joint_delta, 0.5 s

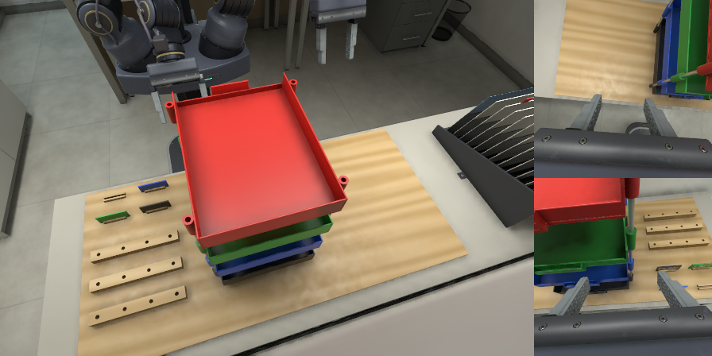R joints -83 46 -62 117 -5 8 38, 491 -26 249, 71 0 -71, 0 -100 0, 96. L joints 5 7 -2 91 -18 55 -4, 505 343 352, 42 0 -91, 1 -100 0, 60. Torso joints 587. Base. Camera 1012 9 749, -50 17 -85, 29 96 3

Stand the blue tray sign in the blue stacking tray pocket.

R711553585596470241467500 B500500500
